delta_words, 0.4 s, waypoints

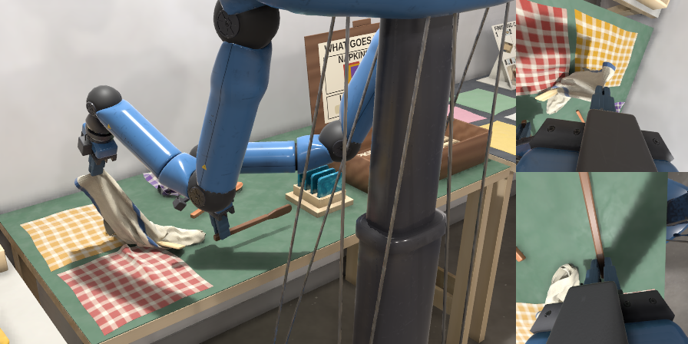R -100 817 1397, 14 98 16, 59 4 -80, 12. L -401 638 1397, -27 88 38, -52 -47 72, 2. Base. Camera 1678, 0 42 91, 100 1 0

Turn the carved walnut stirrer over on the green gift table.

R right 6 down 8 away 1 tipnear 9 tipright 7 close 11 L right 0 open 1 B500500500
